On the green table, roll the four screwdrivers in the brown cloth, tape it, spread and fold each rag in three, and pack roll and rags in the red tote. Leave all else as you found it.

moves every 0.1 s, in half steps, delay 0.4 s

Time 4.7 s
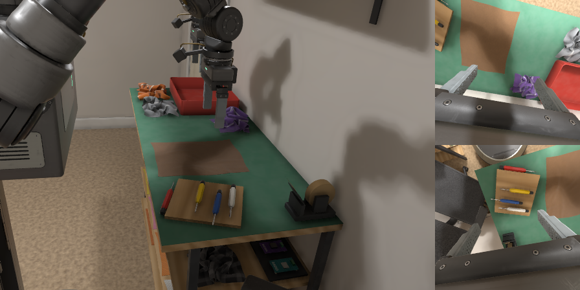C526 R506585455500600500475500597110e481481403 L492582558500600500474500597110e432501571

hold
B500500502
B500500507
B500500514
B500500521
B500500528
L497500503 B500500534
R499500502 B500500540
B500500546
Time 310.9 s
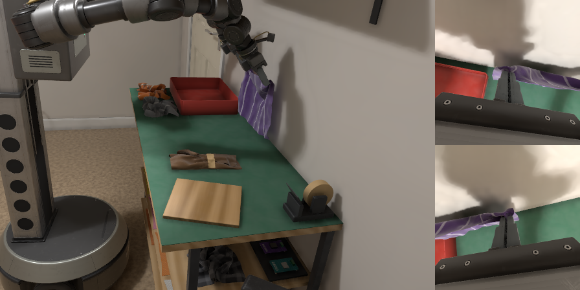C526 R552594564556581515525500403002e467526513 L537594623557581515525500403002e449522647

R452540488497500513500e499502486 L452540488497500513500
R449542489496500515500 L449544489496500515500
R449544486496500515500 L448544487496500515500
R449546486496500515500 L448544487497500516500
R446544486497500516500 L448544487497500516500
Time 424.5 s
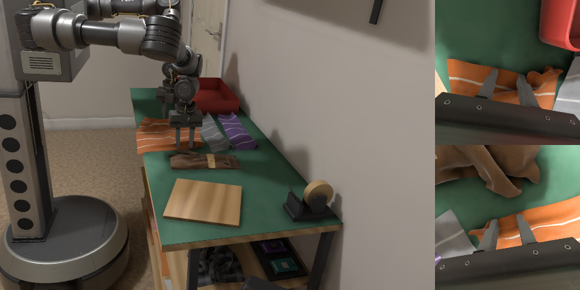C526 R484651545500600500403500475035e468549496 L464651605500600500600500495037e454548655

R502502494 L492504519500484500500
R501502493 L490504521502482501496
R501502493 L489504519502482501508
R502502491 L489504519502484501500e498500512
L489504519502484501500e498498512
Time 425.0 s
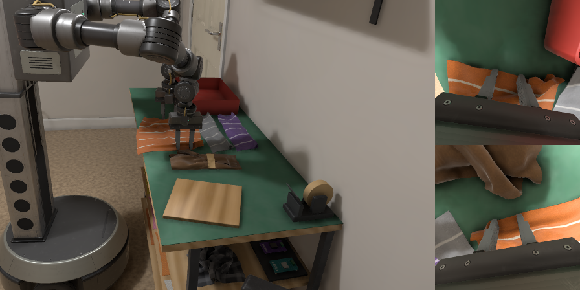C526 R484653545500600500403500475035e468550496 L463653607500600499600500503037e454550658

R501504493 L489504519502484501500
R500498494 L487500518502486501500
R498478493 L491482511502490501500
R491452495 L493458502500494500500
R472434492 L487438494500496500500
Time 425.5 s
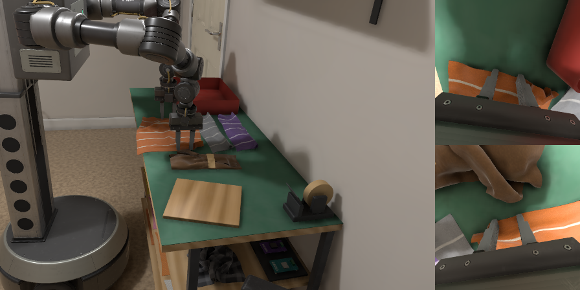C526 R484653544500600500403500475035e468550495 L461653611500600499599500517035e453550662

R454428490 L478428489
R441424487 L471422481
R439430485e480446470 L470426480e492436488
R459454489 L479452488e495458488
L491482495
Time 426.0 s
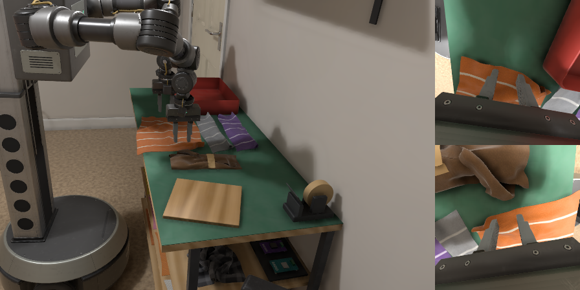C526 R482644542500600500403500475035e467545492 L458645612500600500597500525035e453545665

hold
L502502501500500500500
hold
hold
hold
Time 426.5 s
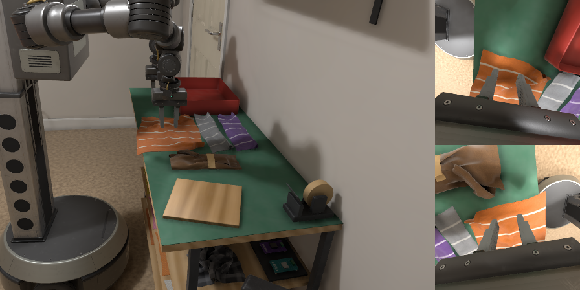C526 R471631539501600500403501475035e463534486 L452631609500600500597500525035e451534663

R500500500
R494514498 L503516503
R481540492 L502542507
R473558488 L501560508
R475560489 L502562510
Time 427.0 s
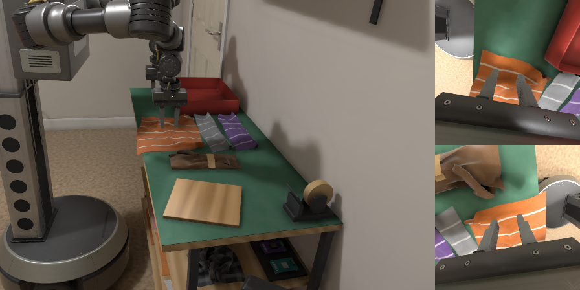C526 R471631539500600500403500475035e463535486 L453631609500600500597500525035e451534663

R482554493 L502556507
R488550495 L499550504
R494544498 L499542502
R497536500 L500534500
R500528500 L500524500
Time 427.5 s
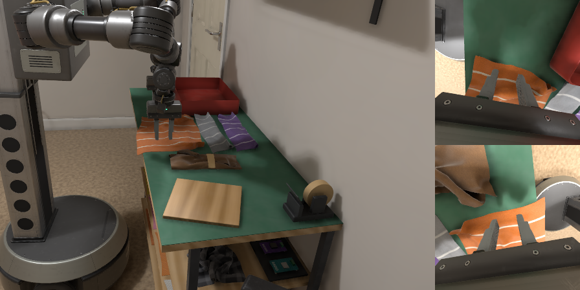C526 R466641537500600500403500475035e464542485 L453642610500600500597500525035e453543664

R500520500 L500518500e501508496
R500510500e502502504 L500510500
R500506500500500500497 L500506500500500500497
R502506501502500501492 L502506501500500500492
R502504501 L504506501
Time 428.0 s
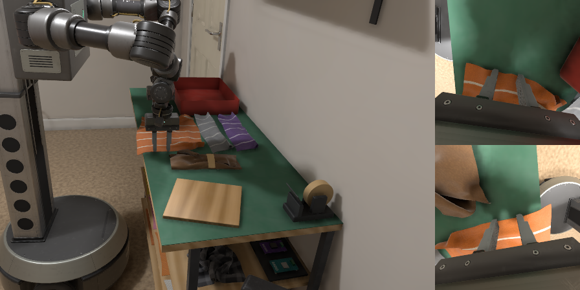C526 R465653537500600500403500475035e465551485 L453653611500600500597500525035e453551663

R506504502500500500497 L506506502500500500496
R507504501 L507506504
R509504502500500500494 L507506504500500500494
R509504502 L510506503
R509504502500500500496 L509506502500500500495
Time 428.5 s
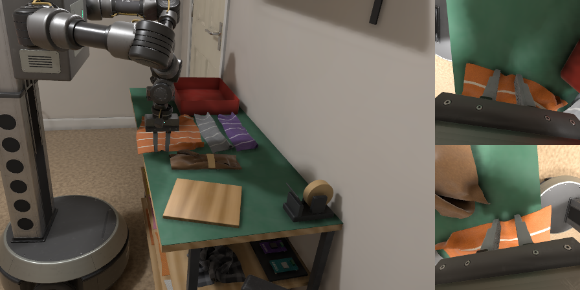C526 R465653537500600501403500475025e465551485 L453653611500600500597500525026e453551663

R509504502 L510506503501498498500
R509504502500500500495 L510506503501498498495
R509504502 L510506503
R507504501500500500497 L510506503500500500497
R509504502 L510506503
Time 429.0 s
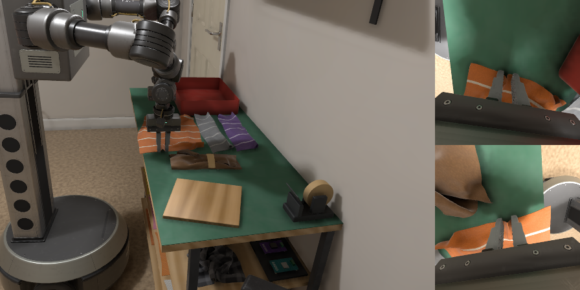C526 R466653537500600500403500475016e465551486 L454653611500600499597500525016e453551663

R509504502498500499497 L509506505501500498497
R510504501 L510506503
R507504501500502500504 L510506503501500498503
R506504500500502500495 L509506505501498498495
L507506504
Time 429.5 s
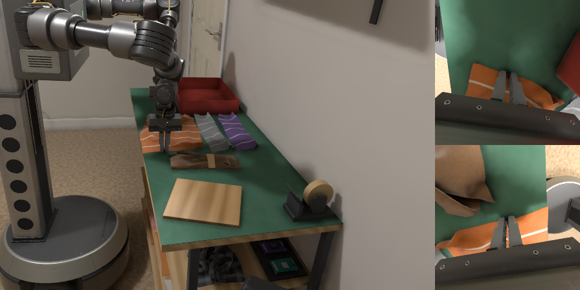C526 R467653538500600500403500474002e465551486 L455653611500600499597501525004e453551664

hold
hold
hold
hold
R507486501 L507492504
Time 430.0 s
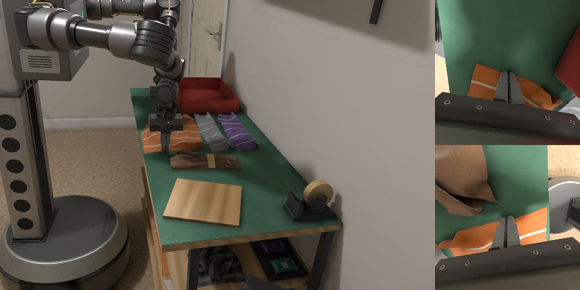C526 R468653538500600500403500475002e465551486 L456653612500600500597500525002e453551664

R513466500 L510478506
R516454503501500498500 L512468505
R517454504501500496500 L512466505501500498500
R523460504501500496500 L516468506
R529466506501500496500 L520472507501500496500
R536474507501500496500 L528476508501500496500
R539480509501500496500e501478508 L532480509502500494500
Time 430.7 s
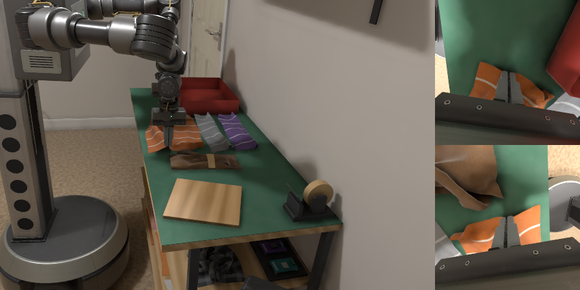C526 R471646538501600500403501475002e465547486 L458648613501600500597499526002e453548665

R542486509501500496500 L535484508502500494500
R542488509502500494500 L535486508500500494500
R526494506501500496500 L523494507500500497500
Le500492497
R500500500
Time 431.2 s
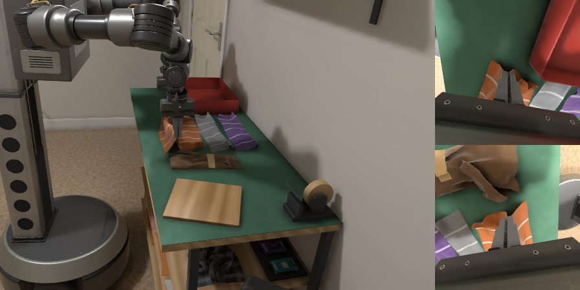C526 R479638540505600501403505475002e465541486 L465641615505600502597495525002e452542665

L498498499
hold
hold
hold
hold
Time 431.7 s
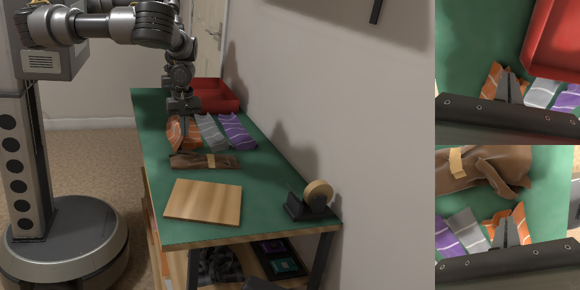C526 R484637541507600502403507475002e465540488 L469640616506600502597493525002e452540666

hold
R517504504501500496500 L513504503501500496500
R535510508502500491500 L528508508502500491500
R542514509503500490500 L533512510503500490500
R542516509502500488500 L532514509503500490500
R539520509502500488500 L529518506502500488500
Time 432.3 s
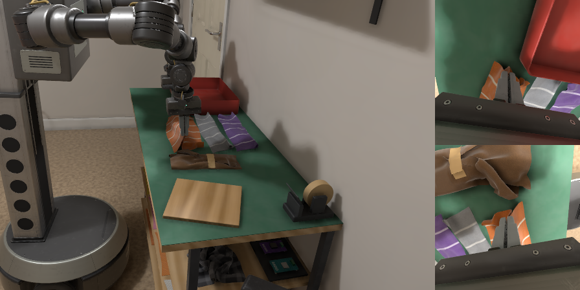C526 R484637541507600502403507475002e465540488 L469640616507600502597493525002e452540666

R535524508503500487500 L529520506502500488500
R528530508503500487500 L523522507503500487500
R526534506503500487500 L522526505503500487500
R522536505503500490500 L516528503503500490500
R517534504504500493500 L512528505502500491500
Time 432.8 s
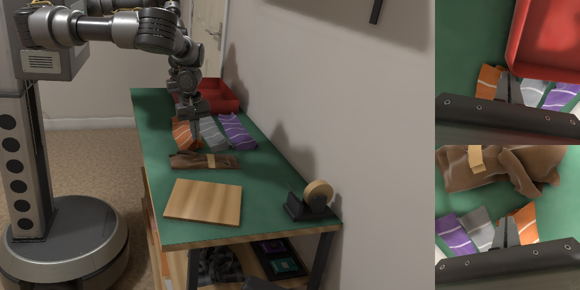C526 R495642543516599504405517475002e466543490 L477644618516599504595483525002e452543665

R509522502501500496500 L507518504
R502508501 L502506501
hold
hold
hold
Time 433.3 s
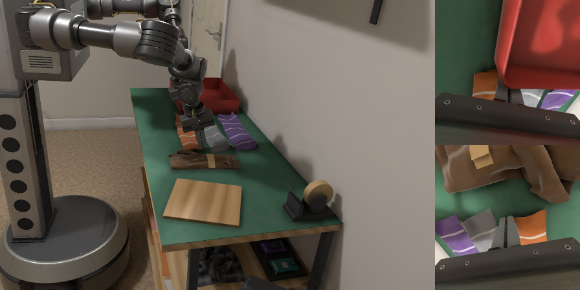C526 R501651545525597507406526476002e467551491 L482651619525597507593474524002e453548663

R506498502501500498512 L504500498500500500512
R510496503501500496522 L510500501500500497522
R513496503501500496500 L512498502501500496500
R512496502501500496524e502492504 L510496503501500496526
R510496503501500496500 L510496503501500496500
R509498502501500496500 L509498502501500496500
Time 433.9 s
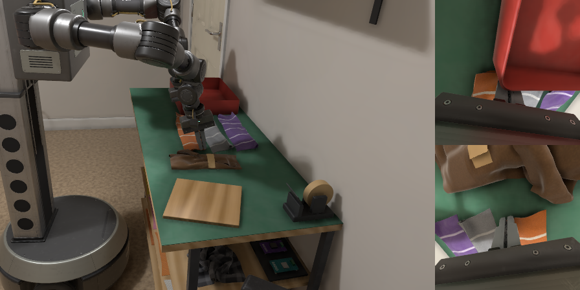C526 R501651545526596507407526476002e467552491 L483651619526596507593473524002e453548663

R509498502 L507498501
R507496501 L507496501
R500484500 L500484500e499484502
R493470499 L493470499e497472503
R488458498499500502500 L487458497499500502500e496464505
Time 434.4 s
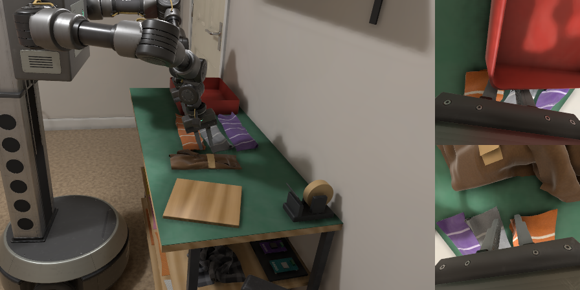C526 R504650546529595508408530476028e467551491 L485650620529595508592470524028e453548663

R487454497499500504500 L485452496499500504500
R485448496497500510500 L484450497497500510500
R483446496496500515500 L484448497497500516500
R484444497496500517500 L483444496496500517500
R485446496496498517504 L483444496496502517500
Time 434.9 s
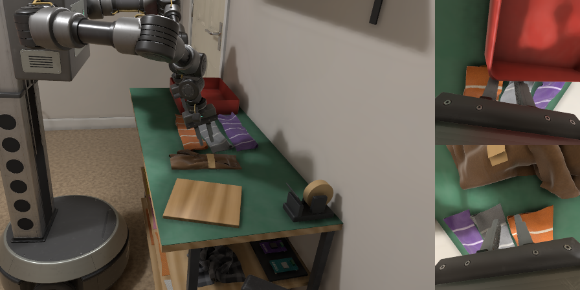C526 R504644546529595508408530476028e467547490 L485645620529595508592470524028e453543663

R492462494494486510500 L491460498500514513500
R502480491495472503509 L501478498505526507503
R506492490493466499500 L506490500507534501500e498480487
R508494488494466498504 L507490501507536501503
R506492490494466498500 L506488500507534501500
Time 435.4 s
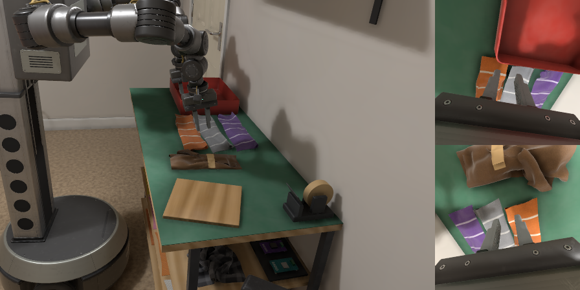C526 R500630545517598505405518475028e465537490 L480630619517598504595482524028e451533666

R508490488494466498504e496484499 L504488501506534500500
R508490488494466498500 L506488500506534500500
R506492490495468496505 L507488501507534501504
R506492490495466496500 L506490500507536501500
R508492488494466498504 L506488500507534501500
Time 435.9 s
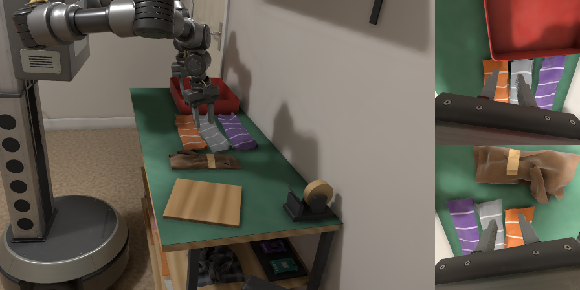C526 R501627542516599504416516448041e465534490 L481626618515599505599485495033e450528664

R506492490494468498500 L506488500506534500500
R506492490494468498504 L507488501504534501504
R506490490494466498500 L506490502506534502500
R506490490494466498505 L504490501507534501500e495480490
R506492490494466498500 L506488500507534501500
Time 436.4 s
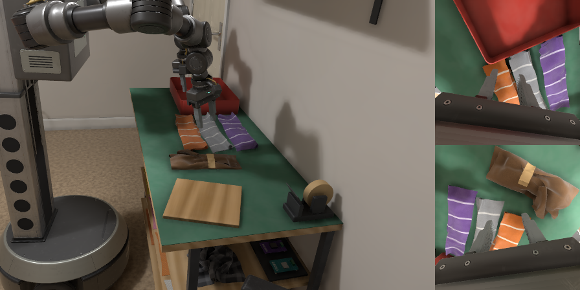C526 R502625539517598504435515426054e463530488 L483624618517598506593486466037e449525663

R508492488493466496504 L506488500506536500503
R508492488494466498500 L506488500506534500500
R506490490495466496504e493484496 L504488501507534501500
R506490490495466496500 L506488500507534501500
R506492490494468498505 L506490500507534501504
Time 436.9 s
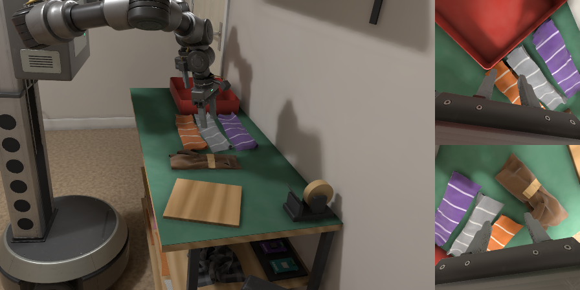C526 R504622536518598504464510407063e462528487 L485620619518598506576490435041e448520661

R506492490494468498500e496502489 L506488500506536500500
R506492490494466498504e497510485 L506488500506534500500
R506492490494466498500e496506486 L507488501507534501500
R506492490494468498500 L506490500506532502500
R504494493497480497500 L503494500503520500500
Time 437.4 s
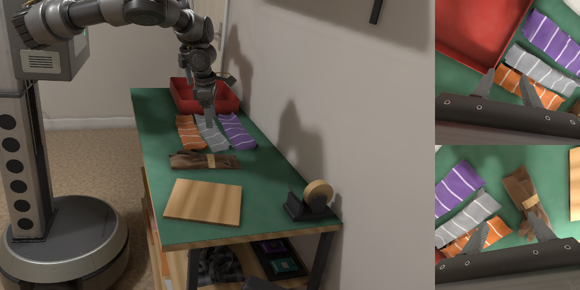C526 R506620533519598505494506400076e460525485 L486617619519598506551495414048e447517660

L502496501500506500503
L499500502500500500500
hold
hold
hold
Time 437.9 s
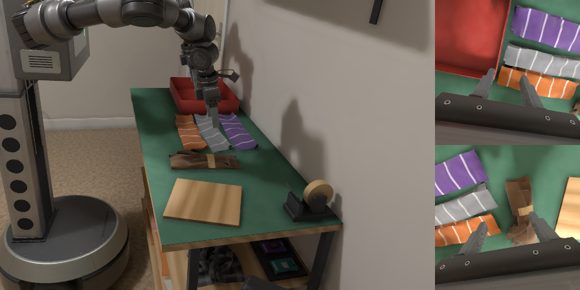C526 R508618530520598506522501402080e459525483 L488615618520598505525500403048e445514659

hold
R489524485498500509500 L487498515499500502500
R480550470496500517500 L473498529499500504500
R476560464495500522500 L466498537499500504500
R476560464495500522497e511546499 L466498537499500504500e486486538
